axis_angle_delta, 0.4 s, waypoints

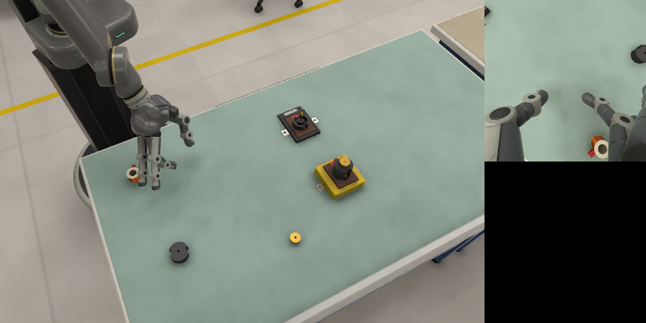R 579 -21 91, 45 14 -88, 30 -95 1, 59, tips 0 -42 176, 30 124 157, 0 40 179, -30 123 159. Base. Camera 1124 -275 912, -41 36 -84, 69 72 -3

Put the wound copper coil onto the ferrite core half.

position: -7.7 -11.4 -2.6; rotation: 0.26 0.14 -0.95 1.8; gripper: 5.9; thumb: 0.0 -0.1 0.0; index: 0.0 0.0 0.0; middle: 0.0 0.0 0.0; ring: 0.0 0.2 -0.2
base: 0.0 0.0 0.0
